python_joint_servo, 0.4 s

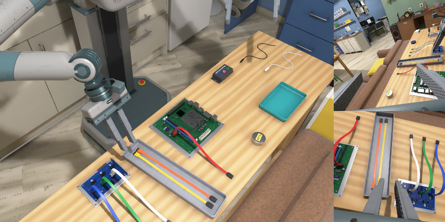R joints 57 77 -60 122 -117 71 43, 574 -443 107, 47 1 -88, 6 -100 2, 25. L joints 46 23 -19 124 -117 76 -12, 630 40 328, 52 -80 -31, -85 -46 -23, 128. Torso joints 689. Camera 977 -720 832, -43 47 -77, 73 68 2
right.servo_j([0.986, 1.348, -1.040, 2.137, -2.038, 1.237, 0.746])
right.gripper.move(0.025)
left.servo_j([0.800, 0.405, -0.325, 2.169, -2.034, 1.330, -0.205])
left.gripper.move(0.128)
torso.move(0.689)

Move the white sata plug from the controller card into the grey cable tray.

right.servo_j([0.750, 1.639, -1.173, 2.246, -2.626, 0.674, 1.169])
left.servo_j([0.801, 0.405, -0.326, 2.167, -2.035, 1.330, -0.206])
